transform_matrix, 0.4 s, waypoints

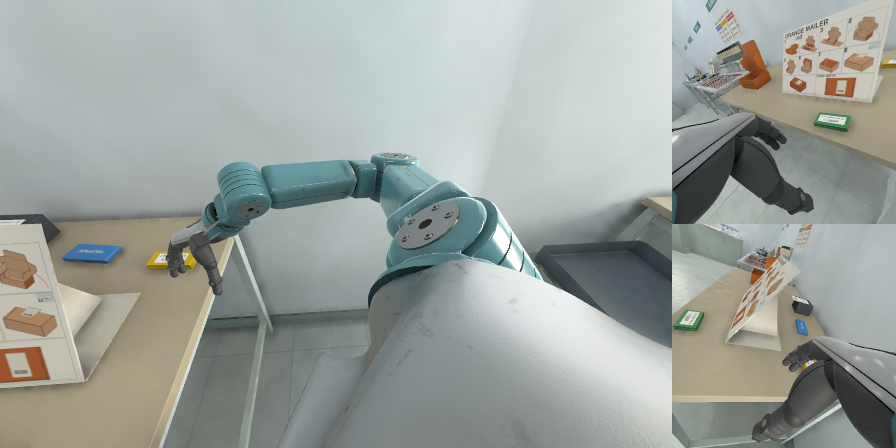R 479 -222 139, 0 34 -94, 100 0 0, 90, tips 15 -6 124, 21 99 125, 4 99 125. L 482 301 139, 0 -34 -94, -100 1 0, 79, tips 15 1 125, 21 -94 126, 4 -94 125. Base. Head -66 41. Camera 121 -77 522, 31 -69 -66, -91 -41 0
right matrix: 0.005 1.000 -0.001 0.479 0.940 -0.005 0.341 -0.222 0.341 -0.002 -0.940 0.139; gripper: 0.090; thumb: 0.015 -0.006 0.124; index: 0.021 0.099 0.125; middle: 0.004 0.099 0.125
left matrix: -0.010 -1.000 0.001 0.482 -0.940 0.009 -0.340 0.301 0.340 -0.004 -0.940 0.139; gripper: 0.079; thumb: 0.015 0.001 0.125; index: 0.021 -0.094 0.126; middle: 0.004 -0.094 0.125
base: 0.000 0.000 0.000
head: -1.151 0.720

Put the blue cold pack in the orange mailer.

right matrix: 0.005 1.000 -0.001 0.479 0.940 -0.005 0.341 -0.222 0.341 -0.003 -0.940 0.138; index: 0.021 0.098 0.125
left matrix: -0.010 -1.000 0.000 0.482 -0.940 0.010 -0.340 0.301 0.340 -0.004 -0.940 0.139; thumb: 0.015 0.000 0.125; index: 0.021 -0.094 0.125
base: -0.005 -0.023 0.022
